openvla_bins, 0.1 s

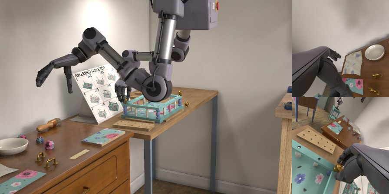R -115 13 2117, 0 97 24, -51 21 -83, 28, tips 15 25 125, 22 68 125, 5 69 125, -11 41 66, -27 38 59. L -343 -38 1434, -20 98 -6, 96 21 18, 96, tips 15 12 123, 26 -105 124, 5 -106 125, -16 -106 122, -40 -102 103. Base. Camera 604, -1 -97 -23

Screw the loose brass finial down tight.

128 128 128 128 100 122 75 128 128 128 128 128 128 128 128 128 128 128 128 128 128 128 128 128 128 128 128 128 255 128 128 128 128 128 128 128 128 128 128 128 128 128 128 128 128 128 128
